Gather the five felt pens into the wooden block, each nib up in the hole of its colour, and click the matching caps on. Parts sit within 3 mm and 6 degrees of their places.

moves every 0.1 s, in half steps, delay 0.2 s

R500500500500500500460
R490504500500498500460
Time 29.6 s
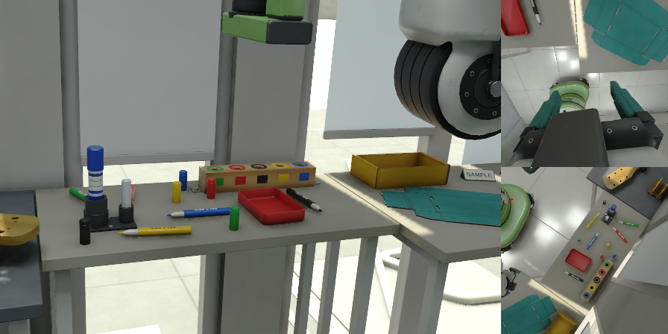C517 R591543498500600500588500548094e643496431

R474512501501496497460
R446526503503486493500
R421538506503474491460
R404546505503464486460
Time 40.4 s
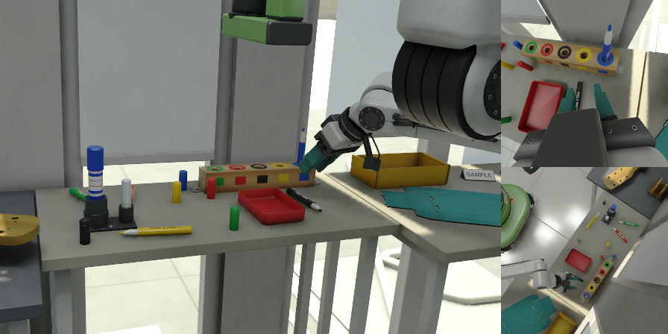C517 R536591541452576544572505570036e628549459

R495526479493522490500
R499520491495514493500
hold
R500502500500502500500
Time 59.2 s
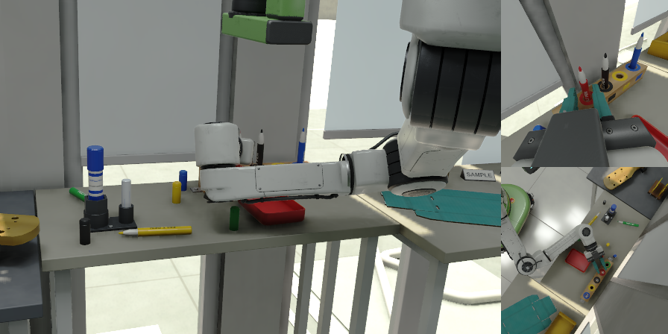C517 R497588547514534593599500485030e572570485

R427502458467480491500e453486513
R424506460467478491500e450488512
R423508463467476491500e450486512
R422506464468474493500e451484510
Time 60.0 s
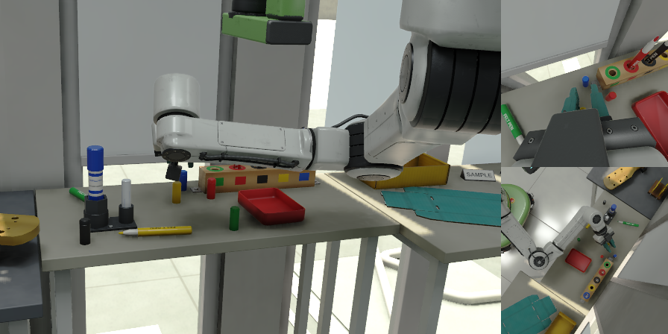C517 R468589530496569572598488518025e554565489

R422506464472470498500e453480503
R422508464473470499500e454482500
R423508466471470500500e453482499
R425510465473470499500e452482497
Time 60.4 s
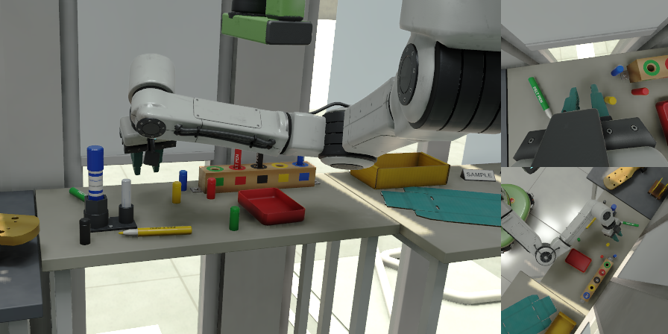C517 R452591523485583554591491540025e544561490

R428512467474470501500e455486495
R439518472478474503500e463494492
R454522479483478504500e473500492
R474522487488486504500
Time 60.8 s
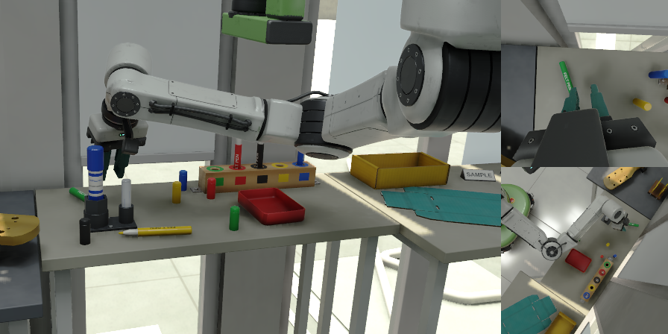C517 R437593517477591535582499557025e533557490

R488518494493492500500
R497510499497496499500
hold
hold
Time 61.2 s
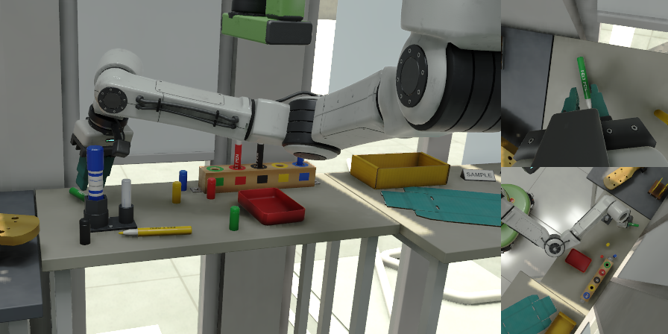C517 R429597513472594521574507567025e529557488

hold
R502510499
R502522499
R502530499
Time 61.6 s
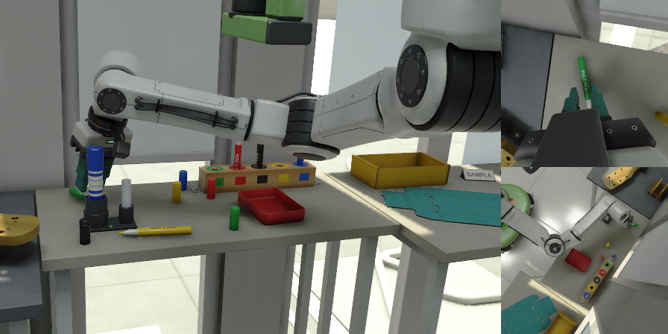C517 R429598513471594520573508568025e529558488

R501528502501500502475
R501520502
R500512500
hold
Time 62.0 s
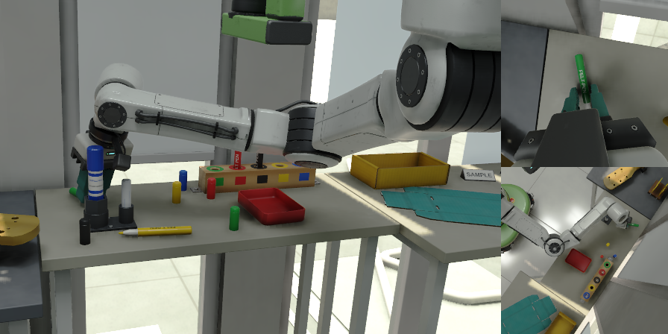C517 R429604513471594520573508568025e530561487

hold
hold
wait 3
R504484502502498499500
R506468505503496498500
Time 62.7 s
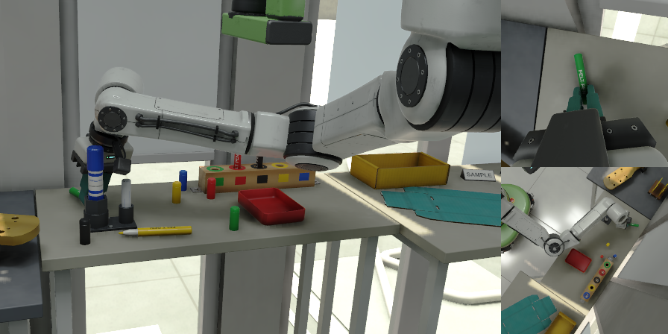C517 R429605513471593520573508568013e530562487

R511460512512488492500e501466516
R513462515517480486500
R518462519522474482500
R519466521524474481500
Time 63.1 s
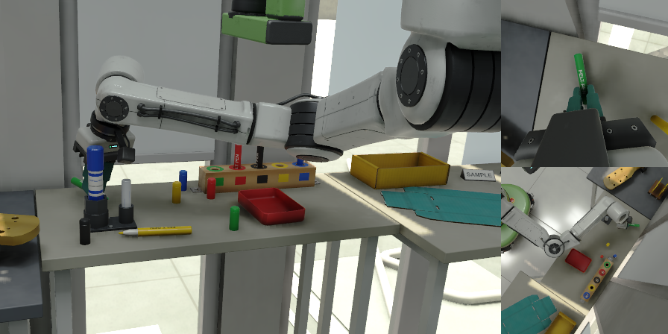C517 R431599514473593524569501573013e530558488

R520470522524474479500
R520472522521474478500
R523472523521474478500
R524472525520474476500
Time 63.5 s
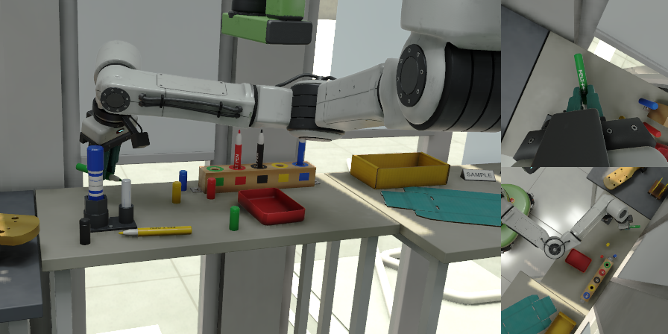C517 R435592519481592535552479583013e531550491

R525474526521474474500e505460511
R525476526519474475500e505460511
R529478524519476475500e507464510
R529478524518476473500e506466508
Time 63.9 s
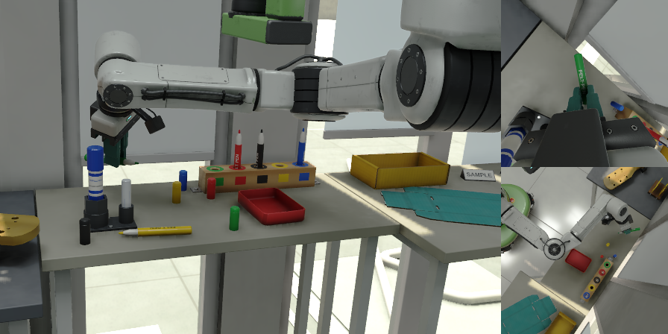C517 R440587524489589545530460586013e531543494

R530480526517476471500e507468507
R530480526517476471500e507466507
R531482524516478470500e506468505
R533484523516478470500e506470505
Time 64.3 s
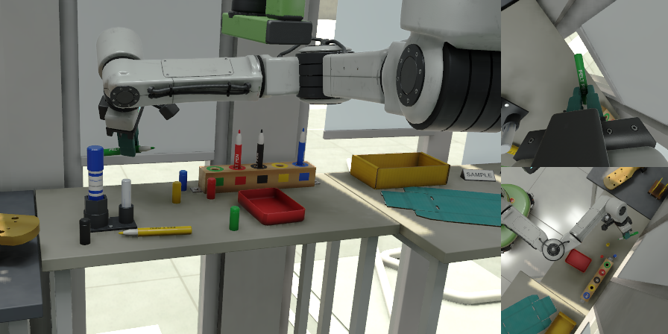C517 R446583529498584555506445584013e533536496

R535486522514478468500e511470505
R536486521514480468500e508472504
R536488521512480468500e508472504
R536490521512480468500e508472504
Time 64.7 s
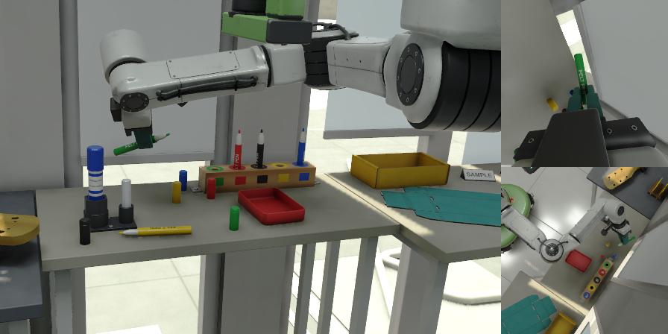C517 R453580534506577564479438576013e534529497

R537490518511482466500
R537488516511482466500
R539490514509484464500
R540490516509484464500
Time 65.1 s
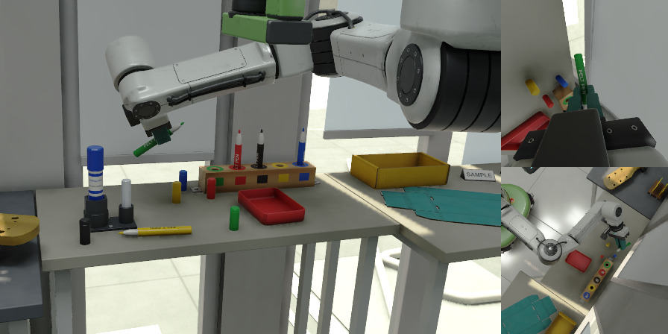C517 R460578538514569571455441566013e536523498

R539490514508484463500
R541490513508486463500
R541492510507486461500e502472499
R541492510506488462500e502472499
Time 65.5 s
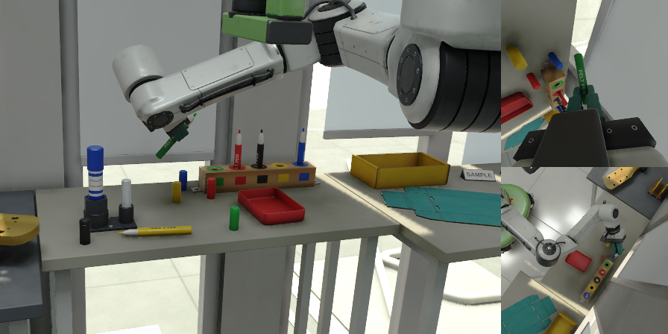C517 R469576541522559577433452556013e538519498

R541490510506488462500e501472497
R542492508506490462500
R542494508504490461500
R540494509503492462500
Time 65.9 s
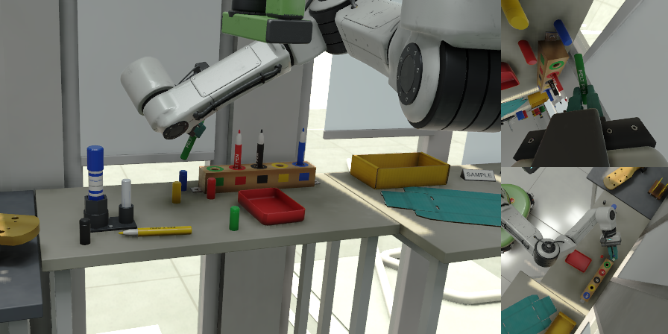C517 R477574543530548582417471547013e539513498

R536500507502494464500
R528506505502496472500
R517508503501496480500
R507508500501498487500
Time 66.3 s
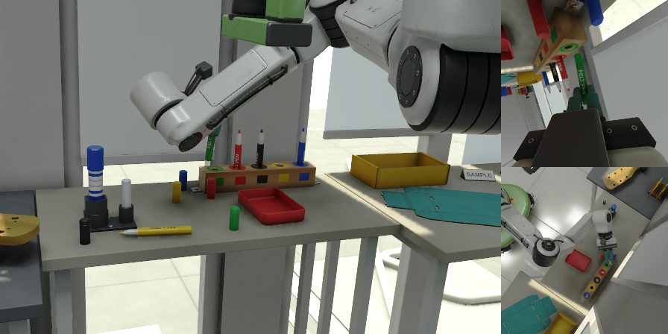C517 R485574545536539585410490543013e539510497

R502504499
hold
hold
hold
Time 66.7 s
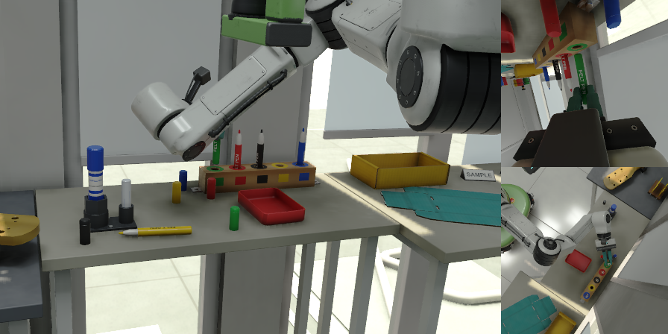C517 R487575545539534586409500541013e537510497

R500508500
R499518498
R499526498
R499528498
R500532500
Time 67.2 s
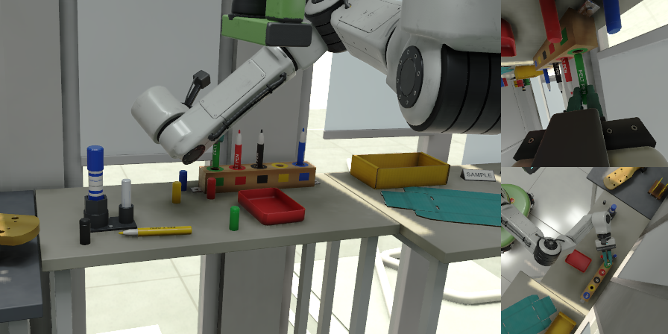C517 R487577545539534586409500541013e537512497

R500538500e490520500
R500536500
R500530500500498500517
R500520500
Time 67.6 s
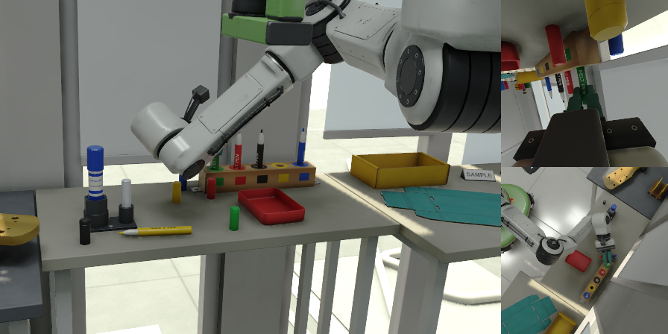C517 R487585545539534586409500541013e535516497

R502508499
hold
hold
hold
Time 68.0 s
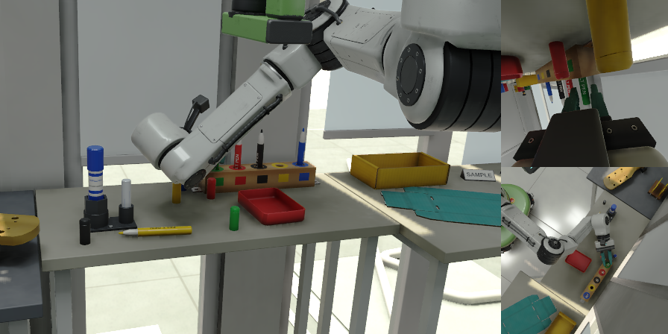C517 R487588545538534586409500541025e534519497

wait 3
R494494487
R488490472498502504495
R481486452494508512500
R478484437489516520500
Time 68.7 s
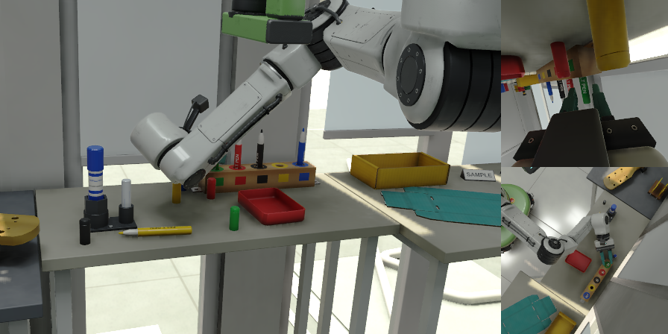C517 R486588543538535586409500540030e534519497

R476486427485520525500e488490496
R475488422483524529500e481472494
R474490421483526529500e473460489
R475494418482526527500e468454486
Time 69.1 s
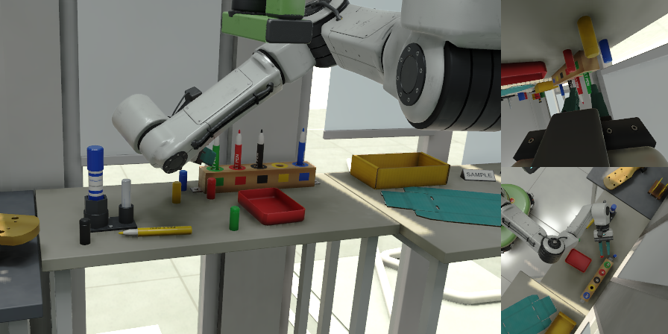C517 R482585532540545580413492549025e533518497

R475498418484526526500e463452482
R476500419484528526500e465452481
R476506419483530524500e466456479
R474510421481530522500e471474483
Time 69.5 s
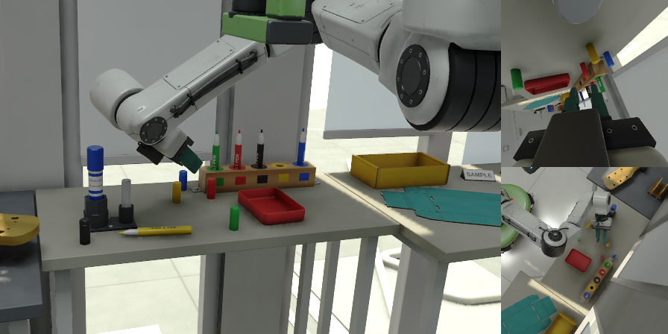C517 R477584515543562566426482565025e526509494

R475516422483530521500e479498490
R477522424483532521500
R478528425484532519500
R480532432484532516500
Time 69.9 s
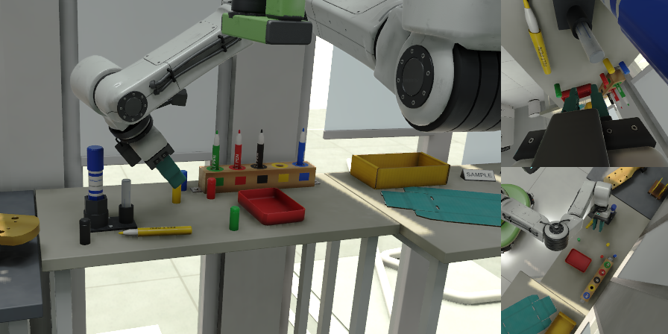C517 R471587497543578546448480583025e520504491

R484534445487526514500
R488534462488522511500
R494528480491516508500
R497520492496510505500
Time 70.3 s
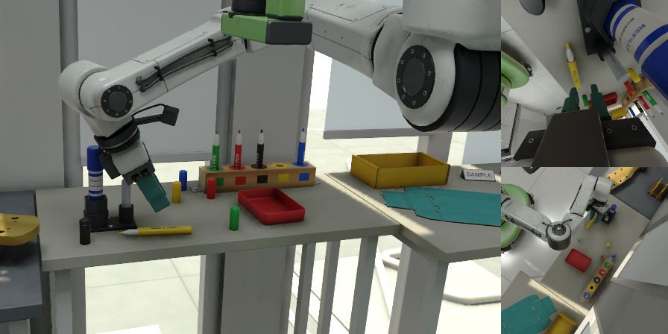C517 R467594484542586529469484594025e518510491

R501510497498504501500
hold
hold
hold
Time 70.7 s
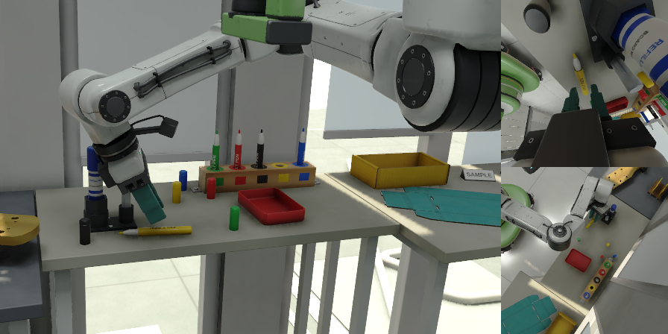C517 R466598482541588523475486596025e519514491

hold
R498510501e496498498
R499522503
R500528500
R502528499500500500475
R500520500
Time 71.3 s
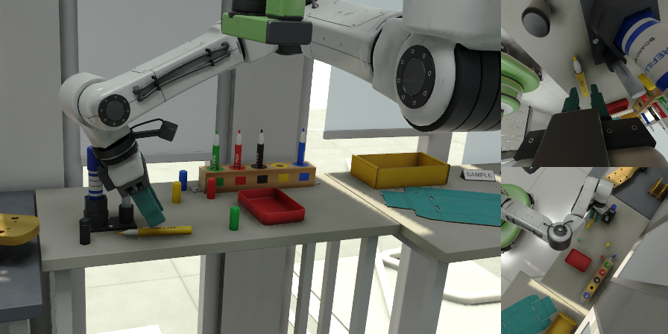C517 R466600482541588523475486596025e518515491

R500512500
R500504500
hold
hold
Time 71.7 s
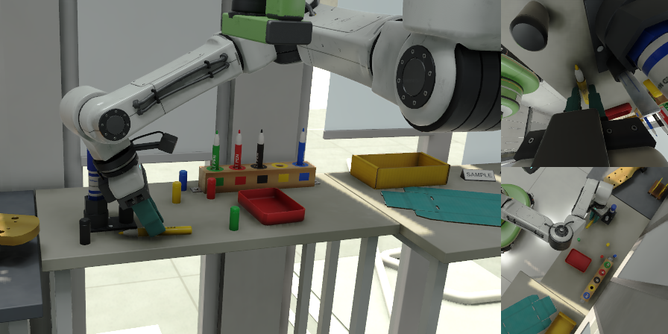C517 R466604482541588523475486596018e517518491

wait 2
R504486502501500502500
R509470506503502505500
R520454518511506512500
R531446527518512519500
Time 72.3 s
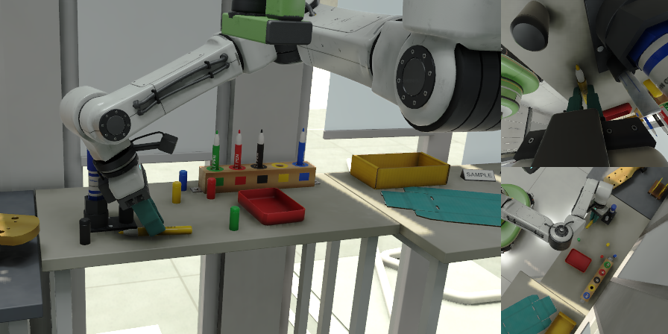C517 R466604482541588524475486596013e518517491

R541446535521516524500e574444519
R544450540524516527500
R547456543524516527500
R548460545522518529500
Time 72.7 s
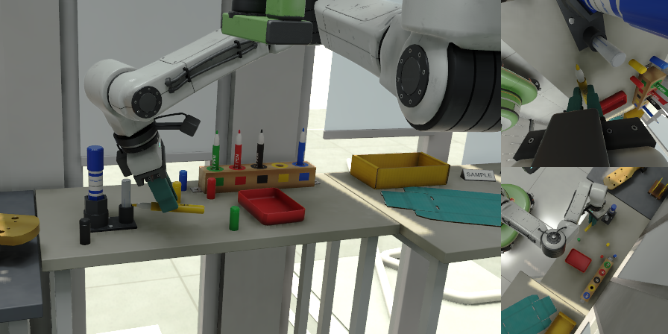C517 R472593487532590531485473595013e529508495

R549464546520518530500
R550466548520516532500e596472502
R550470551518516534500e601480498
R550472551517516532500
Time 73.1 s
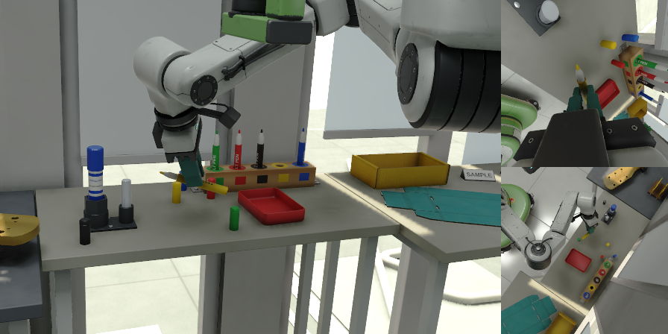C517 R482585496517589543504456590013e548501497

R549476554515516533500
R547478555515516536500
R548482559515514536500
R546486560513514537500e605532476
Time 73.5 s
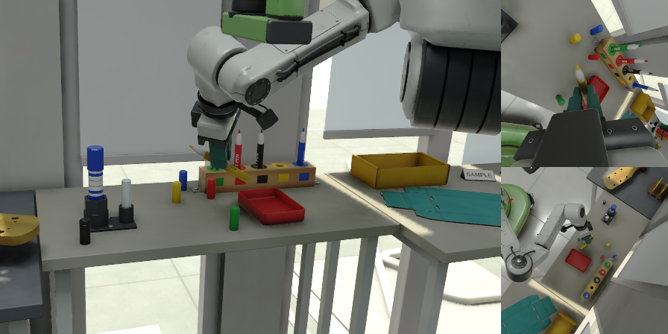C517 R492579507502585553526449582013e569499496

R545488561511514536500e604538472
R541490564511512536500e597548467
R540494565509512538500e596558463
R540496565507512539500e593566458
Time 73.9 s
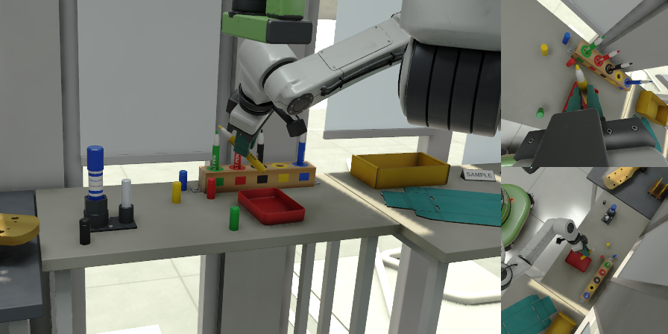C517 R501576518488579560545450574013e592505491

R538494569507510539500e580574454
R535496568507510539500
R535498568506508540500e559580452
R533498569504508541500e552574452
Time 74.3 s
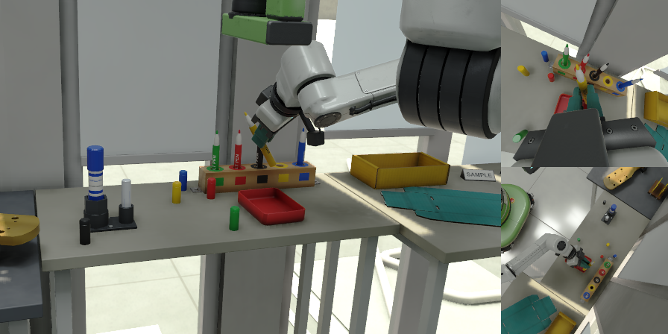C517 R510575533472569567565463566013e610519483

R532502568501508540500
R528506566501506540500
R525504558502504535500
R520512547500504529500
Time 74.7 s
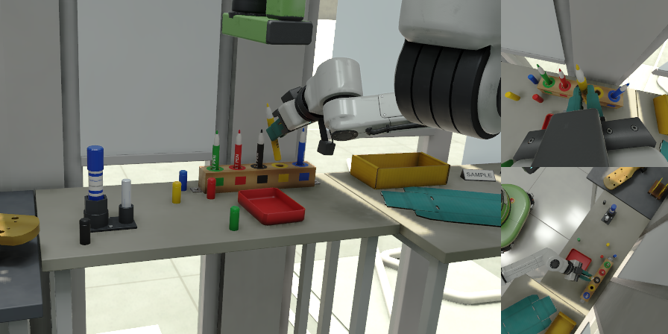C517 R517575548458557570577482561013e620535473

R513514530499502520500
R506512515501500512500
R503506505501500504500
R500502500
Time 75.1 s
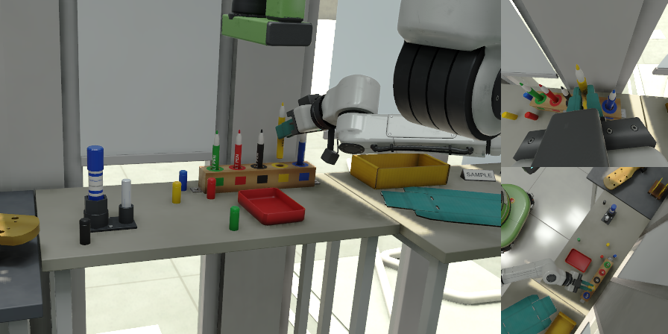C517 R522577558448547572581499559013e622548468

hold
hold
R501508497
R502518496502502499500
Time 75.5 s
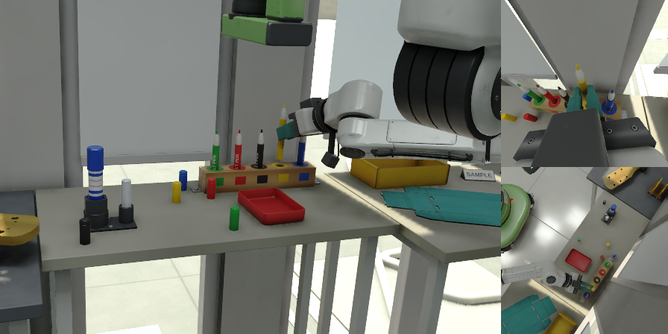C517 R522578558447545572581500559013e622550467

R502526496
R501528497
R500534500e495518493
R500538500e493522493
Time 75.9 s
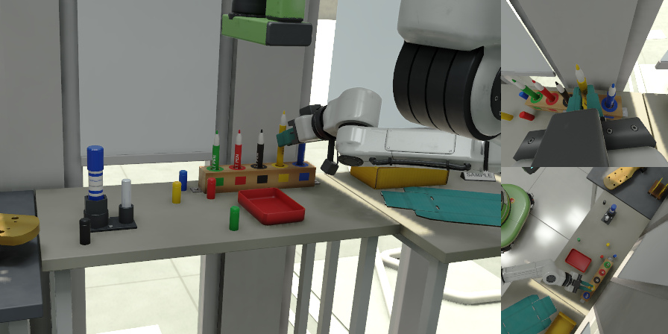C517 R522581558448545573581499558013e621554465

R500536500e492526491
R500530500500500500517
R500518500
R500510500
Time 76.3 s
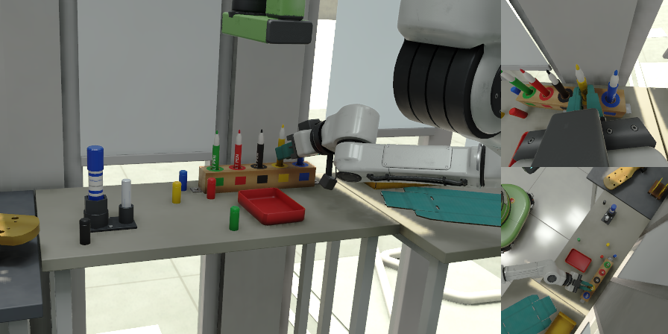C517 R522589558448545573581499558013e620559464

hold
hold
hold
hold
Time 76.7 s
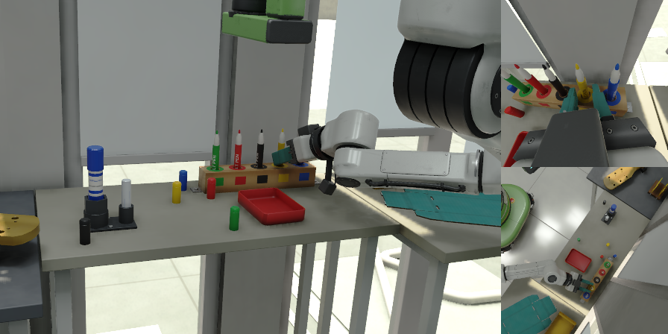C517 R522591558448545573581499558030e619561463

hold
hold
R505492487
R510486472496502498510
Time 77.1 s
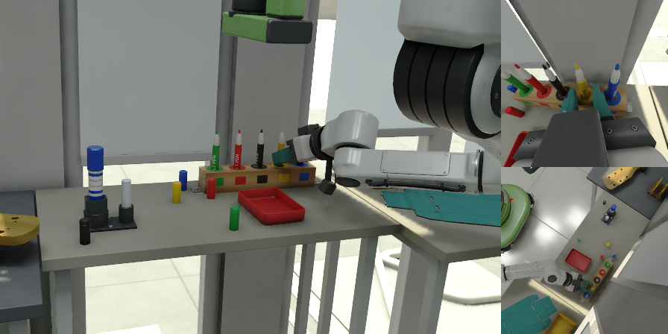C517 R522591558448545573581499558030e619561463

R501482453485508496500
R487480439477514494500
R465484432470518492500e486450543
R449490436468520488500e462450565
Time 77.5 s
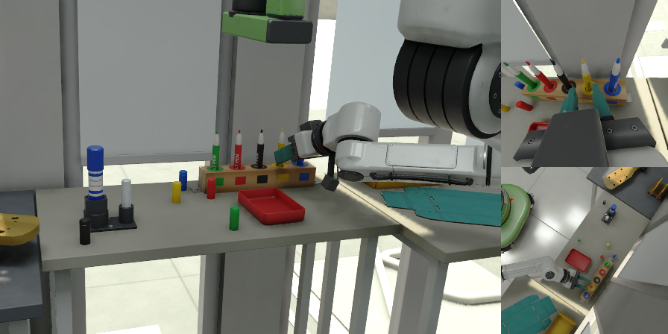C517 R523588551452551571583502555034e622558462

R434496443468522488500e435460579
R428498452468524488500e416468582
R422500464469524487500e398466585
R420500475469524487500
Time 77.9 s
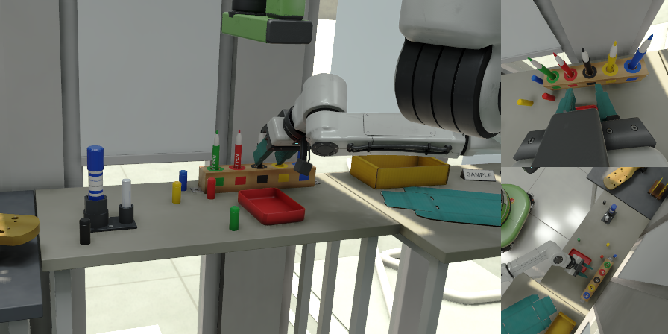C517 R513587539464567565590506543040e615549474

R419504485471524486500
R421508491473524485500
R432516493476522487500e391486539
R451520495482518491500e417492523
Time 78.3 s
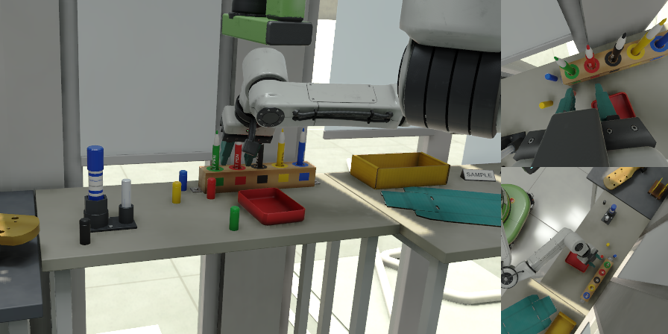C517 R495587534483584552597505523040e592543490

R473520499488514494500e449502511
R488518501495508496500e472504505
hold
R500502500500500500500
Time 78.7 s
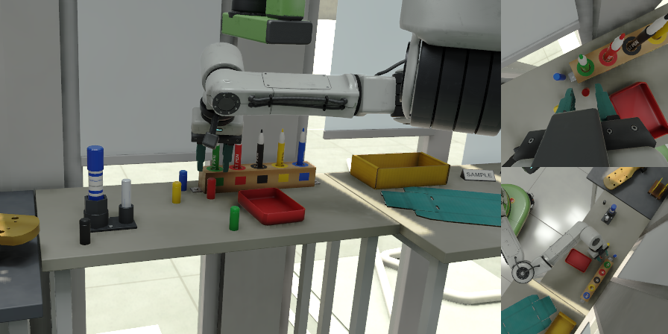C517 R486591533494590543599501512040e574542496

hold
hold
R502518499
R502534499
R500544500
